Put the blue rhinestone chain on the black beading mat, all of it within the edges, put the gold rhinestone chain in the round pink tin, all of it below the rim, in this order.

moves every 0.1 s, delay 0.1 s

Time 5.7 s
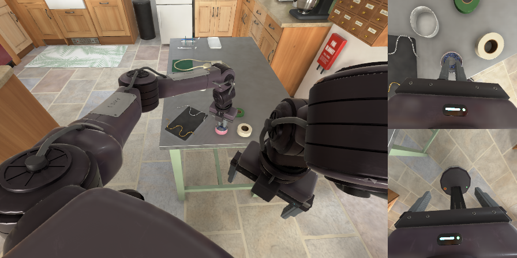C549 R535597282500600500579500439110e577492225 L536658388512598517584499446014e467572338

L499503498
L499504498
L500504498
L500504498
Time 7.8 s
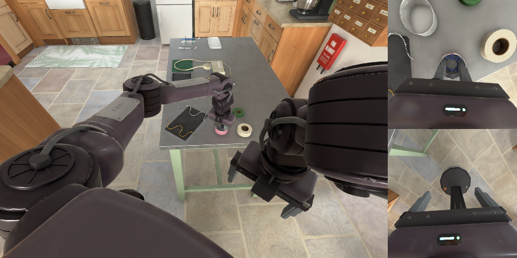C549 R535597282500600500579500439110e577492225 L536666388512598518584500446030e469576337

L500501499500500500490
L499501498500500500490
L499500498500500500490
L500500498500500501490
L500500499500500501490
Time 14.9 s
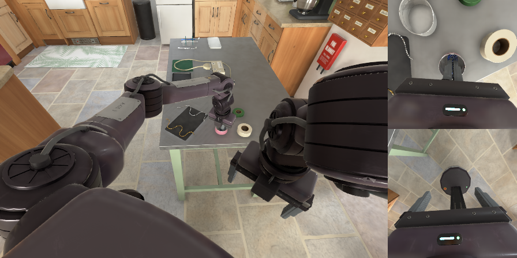C549 R535597282500600500579500439110e577492225 L536666388511598517584500446002e469576337

L500455499
L500453497
L499469497
L500490498500500500500
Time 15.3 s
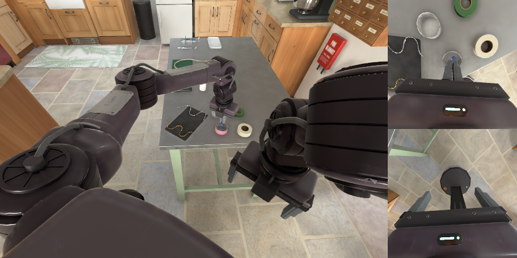C549 R535597281500600500579500439110e577492225 L536650388511598517584500446002e466569339

hold
L500500499
hold
hold
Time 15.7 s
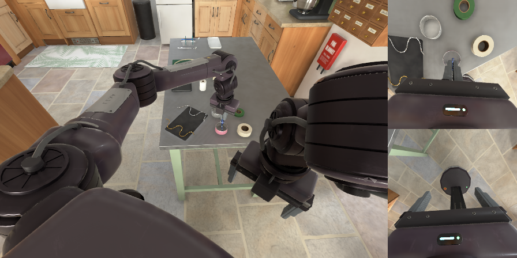C549 R535597282500600500579500439110e577492225 L536647388511598517584500446002e465569339

hold
hold
hold
hold
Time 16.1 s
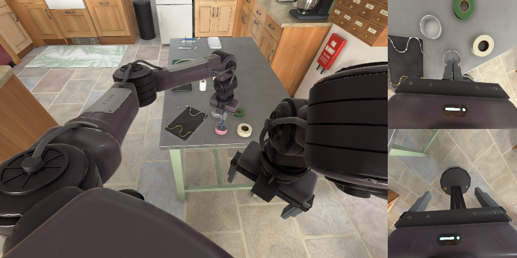C549 R535597282500600500579500439110e577492225 L536647388511598517584500446002e465569339

hold
hold
hold
hold
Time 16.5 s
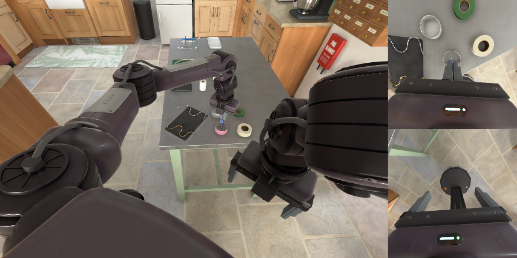C549 R535597282500600500579500439110e577492225 L536647388511598517584500446002e465569339

hold
hold
hold
hold
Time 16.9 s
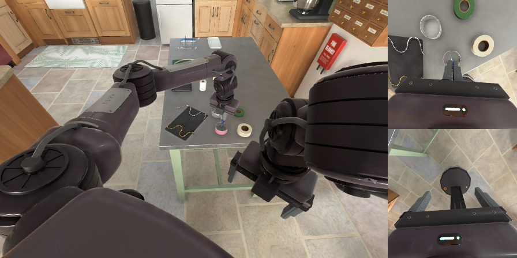C549 R535597282500600500579500439110e577492225 L536647388511598517584500446002e465569339

hold
hold
hold
hold
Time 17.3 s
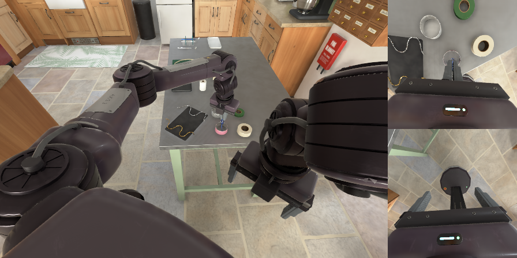C549 R535597282500600500579500439110e577492225 L536647388511598517584500446002e465569339

hold
hold
hold
hold
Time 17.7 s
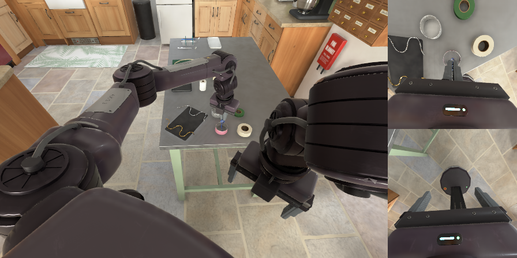C549 R535597282500600500579500439110e577492225 L536647388511598517584500446002e465569339

hold
hold
hold
hold
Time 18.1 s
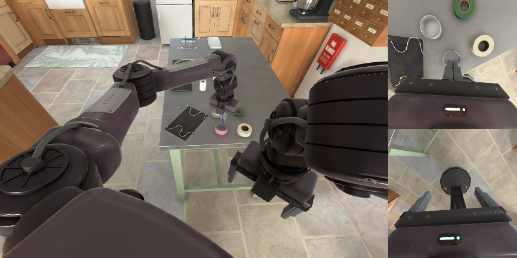C549 R535597282500600500579500439110e577492225 L536647388511598517584500446002e465569339

hold
hold
hold
hold
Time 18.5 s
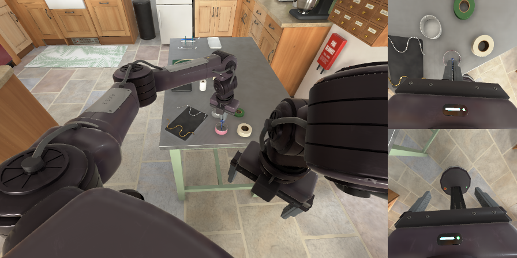C549 R535597282500600500579500439110e577492225 L536647388511598517584500446002e465569339

hold
hold
hold
hold
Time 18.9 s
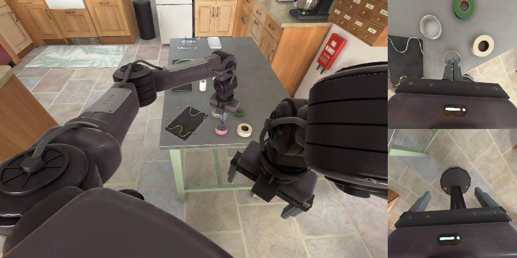C549 R535597282500600500579500439110e577492225 L536647388511598517584500446002e465569339

hold
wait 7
L500492498
L500484498
L497473499e499485502
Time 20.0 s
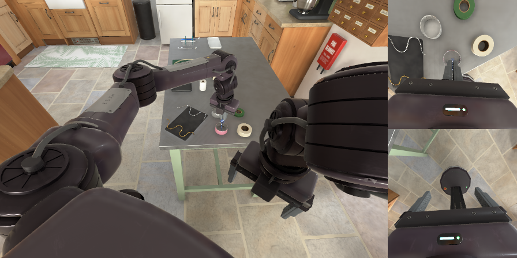C549 R535597282500600500579500439110e577492225 L536646388511598517584500446002e465568339

L493466500e496475503
L487470503e494476503
L480480505e490483502
L472490508499501501500e485487500
